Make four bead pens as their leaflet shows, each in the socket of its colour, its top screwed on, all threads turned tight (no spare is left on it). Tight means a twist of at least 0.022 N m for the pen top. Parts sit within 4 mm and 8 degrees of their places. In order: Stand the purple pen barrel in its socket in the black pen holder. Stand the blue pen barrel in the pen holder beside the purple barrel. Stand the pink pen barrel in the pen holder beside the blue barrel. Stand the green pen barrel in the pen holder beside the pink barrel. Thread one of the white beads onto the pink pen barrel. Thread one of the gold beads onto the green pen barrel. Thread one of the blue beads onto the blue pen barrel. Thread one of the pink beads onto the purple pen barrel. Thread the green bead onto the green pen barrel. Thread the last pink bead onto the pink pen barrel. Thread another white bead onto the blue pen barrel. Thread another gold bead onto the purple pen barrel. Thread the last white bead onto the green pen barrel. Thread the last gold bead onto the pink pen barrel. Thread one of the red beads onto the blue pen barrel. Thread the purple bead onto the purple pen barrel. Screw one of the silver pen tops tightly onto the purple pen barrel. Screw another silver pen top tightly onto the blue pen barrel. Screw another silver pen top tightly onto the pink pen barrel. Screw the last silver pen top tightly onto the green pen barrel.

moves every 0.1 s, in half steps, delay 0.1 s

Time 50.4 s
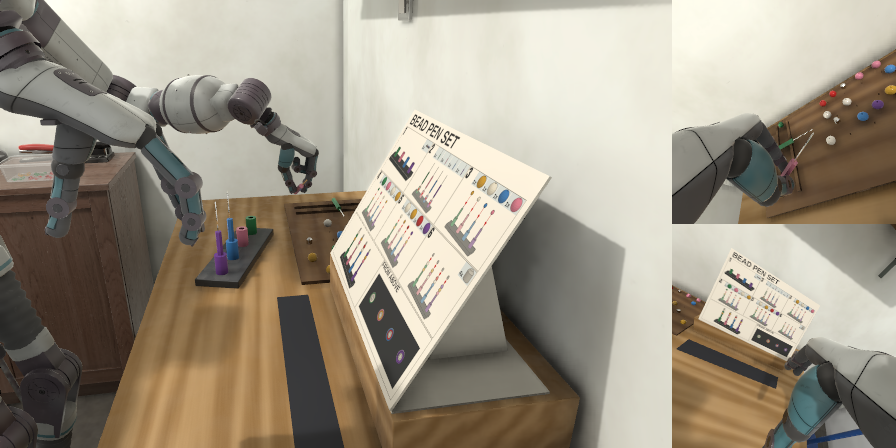C522 R446549373501600500600499499119t521486652i530630654m506630655e341475289 L474598559498600500408498460000t522457653i525430654m509444579e343550599

L442486460447474475500
L442486460450476473500
L442488458452476470500
L440490456453474468500
L439492453455474466500
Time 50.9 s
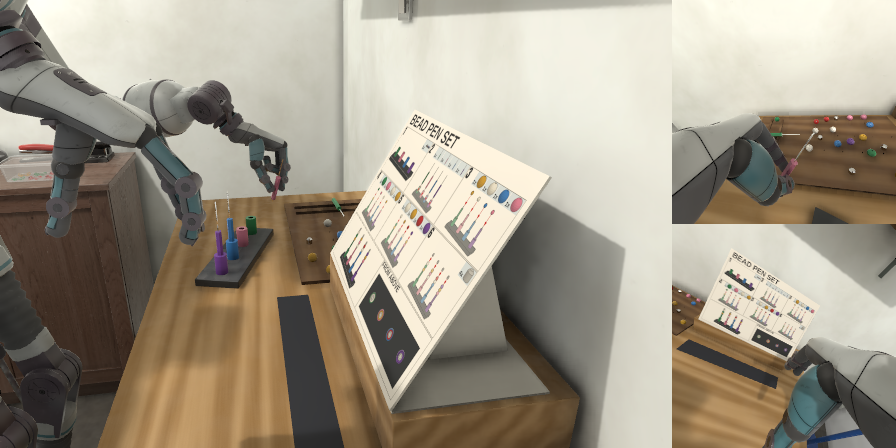C522 R446549373501600500600499499119t521486652i530630654m506630655e341475289 L460594546526588459419497441000t522457653i525430655m509444579e312559590

L437492451457474465500
L434496443463478466500
L436502435472482471500
L447504439485488483500
L463506451493494493500
